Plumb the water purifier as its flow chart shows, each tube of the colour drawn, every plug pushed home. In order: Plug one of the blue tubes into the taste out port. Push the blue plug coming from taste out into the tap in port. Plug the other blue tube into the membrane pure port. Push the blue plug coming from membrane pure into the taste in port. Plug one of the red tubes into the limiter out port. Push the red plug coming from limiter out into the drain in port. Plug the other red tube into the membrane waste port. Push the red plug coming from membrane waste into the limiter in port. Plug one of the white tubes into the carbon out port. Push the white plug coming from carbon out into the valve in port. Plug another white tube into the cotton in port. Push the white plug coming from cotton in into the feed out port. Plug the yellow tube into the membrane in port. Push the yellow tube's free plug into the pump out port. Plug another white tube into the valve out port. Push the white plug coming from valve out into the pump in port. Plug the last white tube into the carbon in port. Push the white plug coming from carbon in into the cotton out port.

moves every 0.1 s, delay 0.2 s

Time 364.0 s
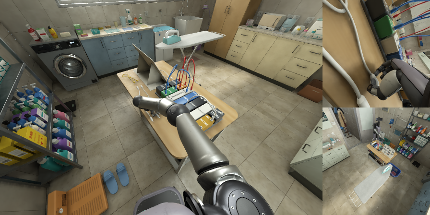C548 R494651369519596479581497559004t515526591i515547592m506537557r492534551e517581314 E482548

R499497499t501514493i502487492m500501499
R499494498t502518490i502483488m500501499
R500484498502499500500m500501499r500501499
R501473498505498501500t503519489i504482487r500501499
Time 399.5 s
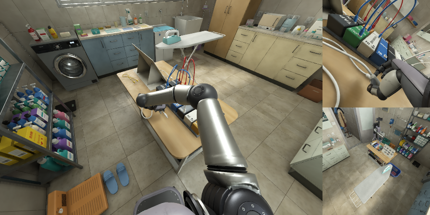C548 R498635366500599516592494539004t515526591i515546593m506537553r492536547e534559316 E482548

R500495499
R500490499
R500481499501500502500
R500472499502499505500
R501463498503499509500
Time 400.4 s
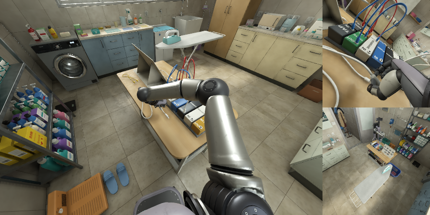C548 R498623366491598519592501540004t515526591i515546593m506537553r492536547e541551314 E482548

R503451497509498520500
R502451497510498520500
R502451497510498520500
R502451496511498520500
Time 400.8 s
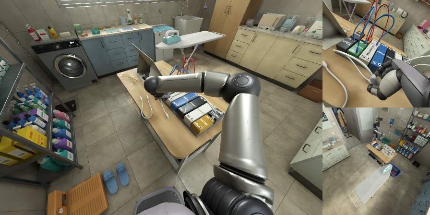C548 R499606366468591527588518543004t515526591i515546593m506537553r492536547e556545308 E482548

R502451496511498520500
R502451495512498519500
R502450495512499519500e529506483
R503450494513499518500
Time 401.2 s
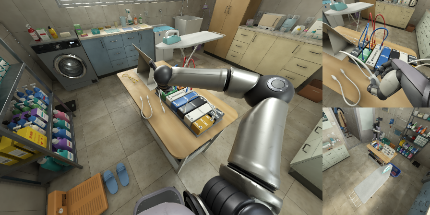C548 R499589365447576537581533549004t515526591i515546593m506537553r492536547e569543302 E482548

R503450493514499517500
R503449492515499517500
R503449492515500516500
R503449492516500516500
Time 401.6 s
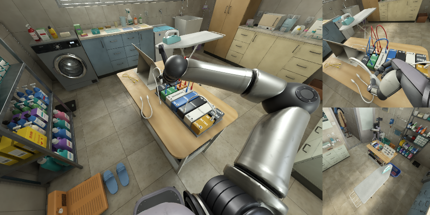C548 R500571364432557546572542555003t515526591i515546593m506537553r492536547e578545296 E482548

R502449493516501516500
R502451493516501515500
R501454493515501514500
R501463494513501511500
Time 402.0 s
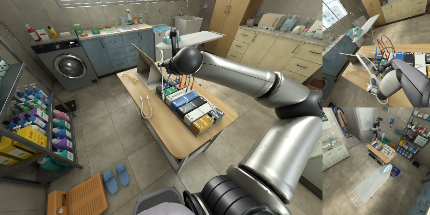C548 R501553362423534554564544563003t515526591i515546593m506537553r492536547e584546291 E482548

R500473496510501508500
R500485498
hold
R499498499501500501500t500518490i504482486
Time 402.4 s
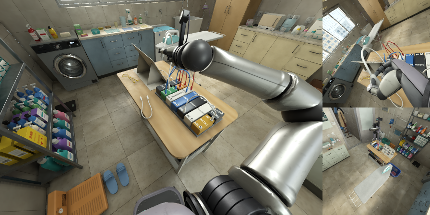C548 R501539360420513559558543569003t515526591i515546593m506537553r492536547e586546289 E482548

hold
hold
hold
hold
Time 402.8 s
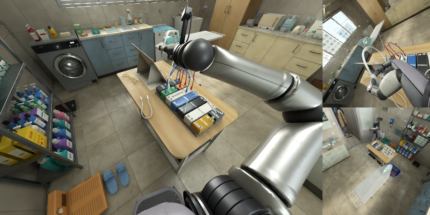C548 R501537360420510560558542570003t515526591i516546593m506537553r492536547e586546289 E482548

hold
hold
hold
hold
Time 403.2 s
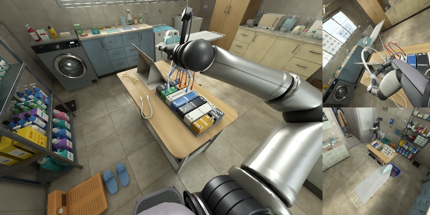C548 R501537360420510560558542570003t514526591i516546593m506537553r492536547e586546289 E482548

hold
hold
hold
hold
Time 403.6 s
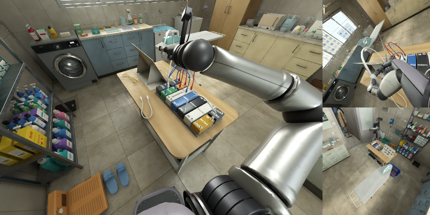C548 R501537360420510560558542570003t514526591i516546593m506537553r492536547e586546289 E482548

hold
hold
hold
hold
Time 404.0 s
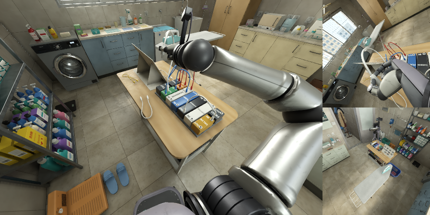C548 R501537360420510560558542570003t514526591i516546593m506537553r492536547e586546289 E482548

hold
hold
hold
hold
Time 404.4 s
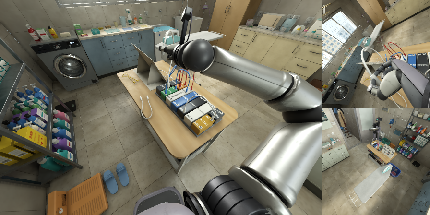C548 R501537360420510560558542570003t514526591i516546593m506537553r492536547e586546289 E482548

hold
hold
hold
hold
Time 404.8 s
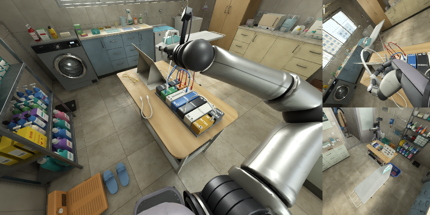C548 R501537360420510560558542570003t514526591i516546593m506537553r492536547e586546289 E482548

hold
hold
hold
hold
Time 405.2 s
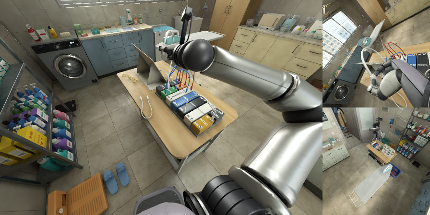C548 R501537360420510560558542570003t514526591i516546593m506537553r492536547e586546289 E482548

hold
hold
hold
hold
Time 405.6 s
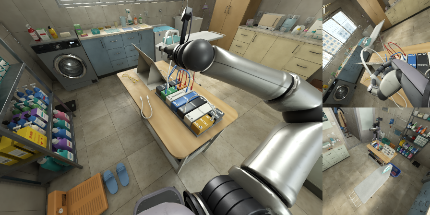C548 R501537360420510560558542570003t514526591i516546593m506537553r492536547e586546289 E482548

hold
hold
hold
hold
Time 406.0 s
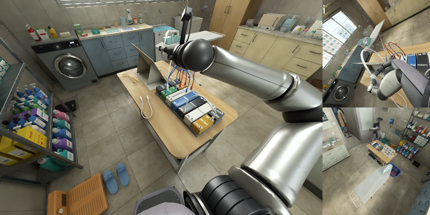C548 R501537360420510560558542570003t514526591i516546593m506537553r492536547e586546289 E482548

hold
hold
hold
hold
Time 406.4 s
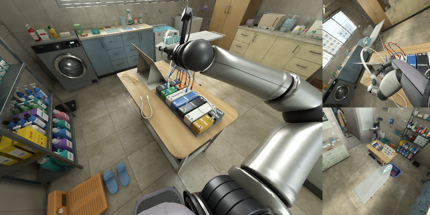C548 R501537360420510560558542570003t514526591i516546593m506537553r492536547e586546289 E482548

hold
Rt503518490i504482485
hold
hold
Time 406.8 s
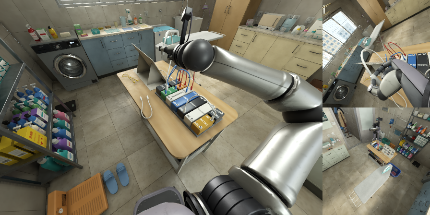C548 R501537360420510560558542570003t514526591i516546593m506537553r492536547e586546289 E482548

hold
hold
hold
hold
